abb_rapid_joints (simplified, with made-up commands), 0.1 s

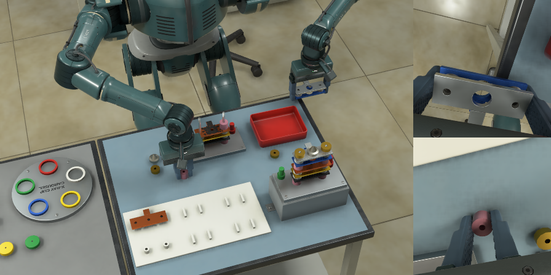R joints 102 26 -111 84 -78 75 -126, 518 -120 16, 1 0 -100, 2 -100 0, 22. L joints 120 77 -125 130 91 -81 51, 333 310 25, 0 0 -100, 1 -100 0, 93. Torso joints 270. Base. Camera 1688 -330 1454, -66 16 -74, 27 96 -3
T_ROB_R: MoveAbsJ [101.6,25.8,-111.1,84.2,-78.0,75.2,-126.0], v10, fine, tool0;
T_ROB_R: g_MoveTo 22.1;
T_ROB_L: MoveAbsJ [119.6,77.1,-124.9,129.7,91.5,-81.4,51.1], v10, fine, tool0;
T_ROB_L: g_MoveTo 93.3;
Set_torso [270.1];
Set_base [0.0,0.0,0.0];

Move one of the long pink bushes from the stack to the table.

T_ROB_R: MoveAbsJ [101.5,25.8,-111.1,84.1,-78.0,75.3,-126.2], v10, fine, tool0;
T_ROB_R: g_MoveTo 35.1;
T_ROB_L: MoveAbsJ [119.7,77.1,-124.8,129.7,91.5,-81.5,51.1], v10, fine, tool0;
T_ROB_L: g_MoveTo 83.5;
